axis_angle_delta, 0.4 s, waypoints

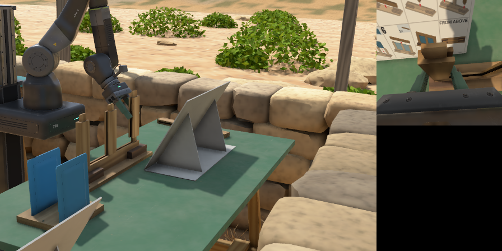R 425 49 160, 68 0 -73, 0 -100 0, 45. Base. Camera 1304 -1474 615, -38 88 -27, 91 41 4

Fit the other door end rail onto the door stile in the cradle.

position: -0.1 0.0 -0.6; gripper: 3.5
base: 0.0 0.0 0.0
